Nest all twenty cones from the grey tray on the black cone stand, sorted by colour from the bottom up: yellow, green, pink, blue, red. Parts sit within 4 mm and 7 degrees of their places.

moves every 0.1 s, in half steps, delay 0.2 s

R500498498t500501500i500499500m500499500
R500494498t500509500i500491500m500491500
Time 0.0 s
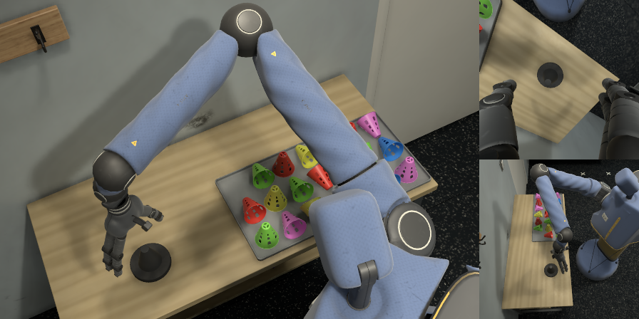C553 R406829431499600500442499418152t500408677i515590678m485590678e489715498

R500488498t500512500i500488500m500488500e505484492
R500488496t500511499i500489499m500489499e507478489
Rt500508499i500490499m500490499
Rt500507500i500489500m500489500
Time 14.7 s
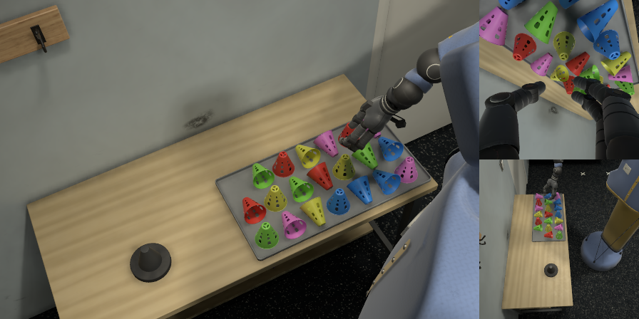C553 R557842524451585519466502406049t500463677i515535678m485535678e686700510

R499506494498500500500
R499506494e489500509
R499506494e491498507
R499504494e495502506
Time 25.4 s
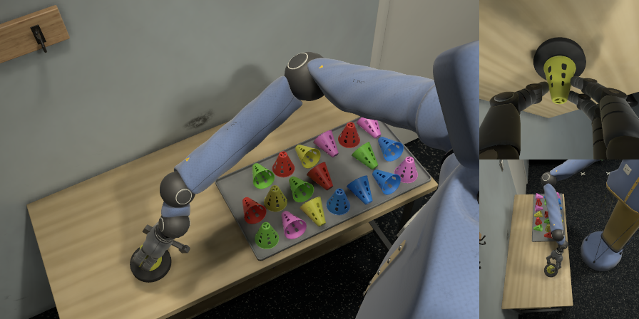C553 R403869446453587517462498408034t500471676i515529678m485525678e524756500

Rt500498500i500503500m500503500
Rt500497500i500504500m500504500
Rt500492500i500508500m500511500
Rt500494500i500505500
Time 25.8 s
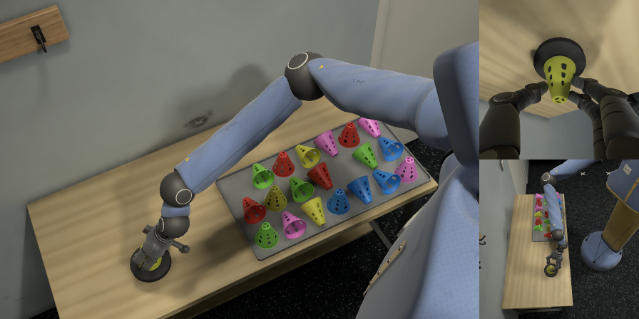C553 R403869446453587517462498408039t500468677i515532679m485527678e524756500

Rm500507500
hold
Ri500500499
hold
hold
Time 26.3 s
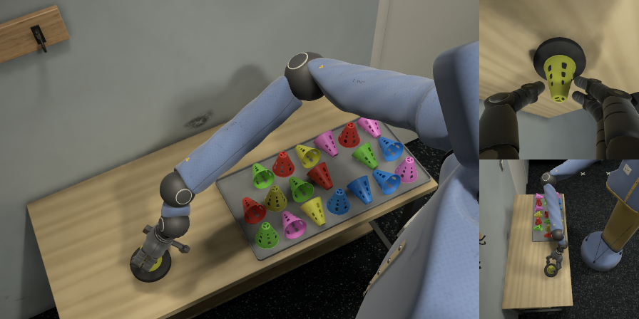C553 R403869446453587517462498408053t500462677i515537678m485537678e524756500

R510474497t500501500i500498500m500499500
R524450501
R547436511e532470540
R570436524m500499500e551466552
R585446533e568468558
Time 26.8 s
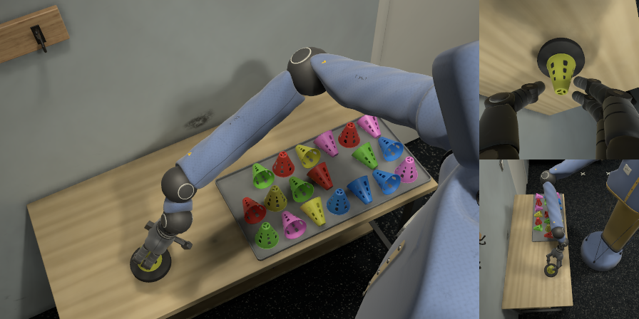C553 R405864446453586517462498407051t500462677i515536678m485536678e526754502

R592460540502498500500e580472557
R594472544e587476553
R595476548e595478552
R595482548e598478547
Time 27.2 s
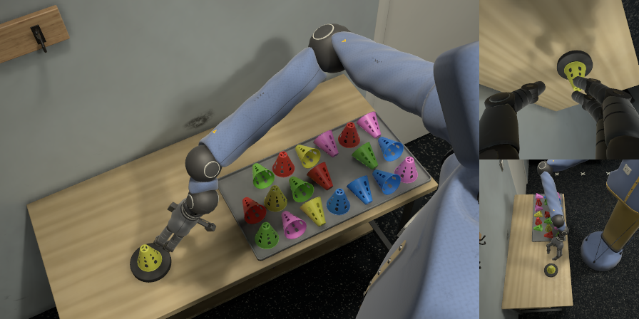C553 R425852455452586518463498407050t500463677i515535678m485536678e540748514

R597488549e604478543
R597492549502498500500e610480540
R597496549e615480536
R597498551e617480531
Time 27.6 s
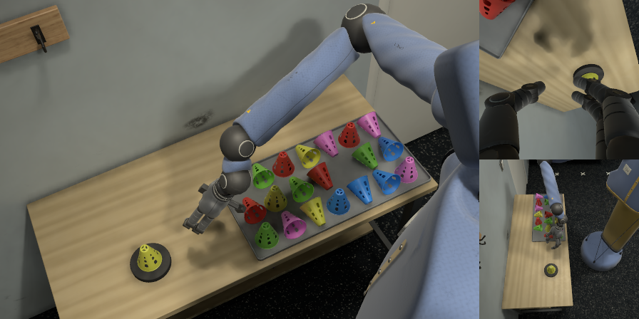C553 R446849466452586518463499407050t500463677i515535678m485536678e560743525

R595500550e620478525
R595504548502498500500e621478519
R597506549e625478513
R595510548e626478509
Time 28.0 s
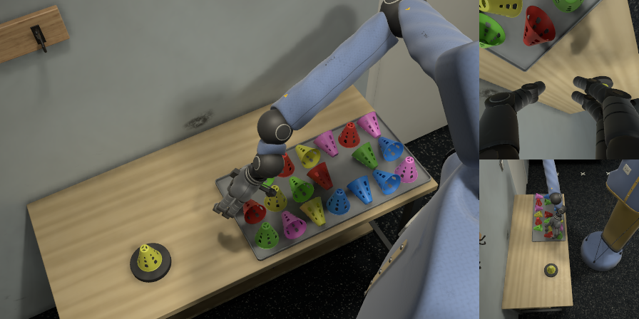C553 R466849477452586518464499407050t500463677i515535678m485536678e584738532

R593514548500498502500e623476501
R591520548
R584522543
R565524531
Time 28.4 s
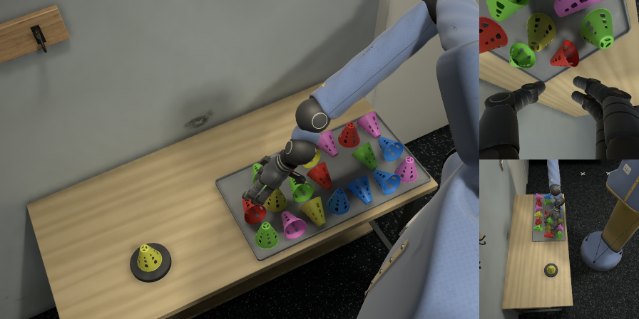C553 R487853489451585518465500406050t500463677i515535678m485535678e610733534

R546522519
R521512508
R506504501502500500500
R500498498
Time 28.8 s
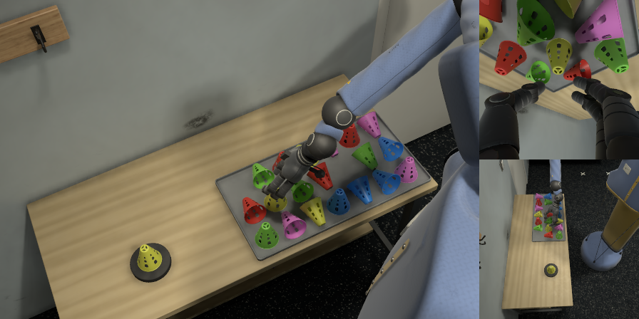C553 R499858495451585518465500406050t500463677i515535678m485535678e626731532

hold
R500500498
R500520498
R502542500e488516499
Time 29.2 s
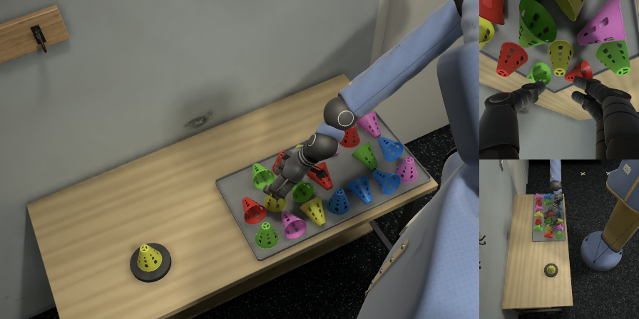C553 R499858496450585519465500406050t500463677i515535678m485535678e627731532

R502552500
R500550498
R500546496
R500536496
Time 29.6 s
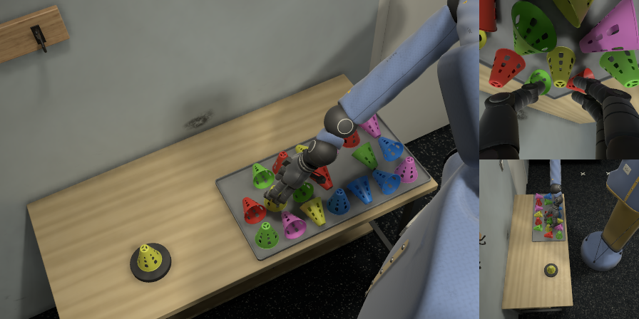C553 R499867496451585519465500406050t500463677i515535678m485535678e625735532

R500518496
hold
hold
Rt500505500i500496500m500495500
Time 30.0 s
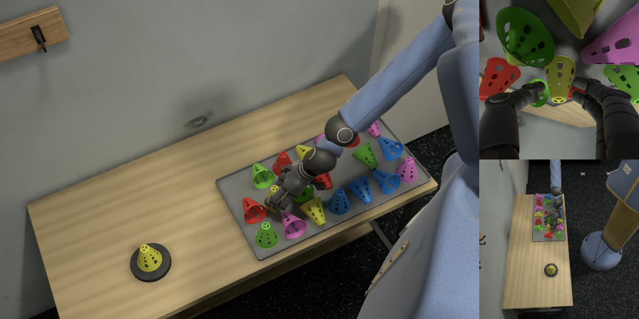C553 R499874496450585519465500406050t500463677i515535678m485535678e623739531

Rt500506500i500495500
Rt500506500i500495500m500495500
R500498498t500506500i500495500m500495500
Rt500506500i500495500m500495500
Rt500501500i500499500m500495500
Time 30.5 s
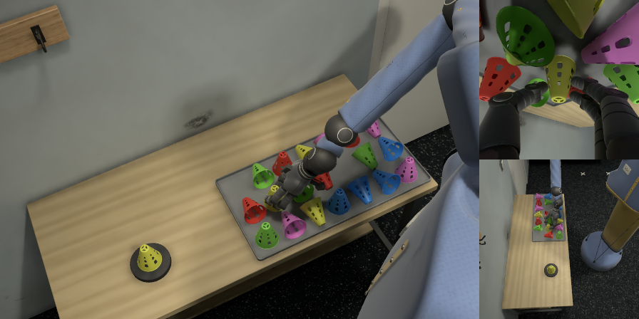C553 R499874496450585519465500406040t500468677i515531678m485531678e623739531

Rt500500499m500495500
Rm500495500
Rm500499500
Rt500506499i500497499m500498499
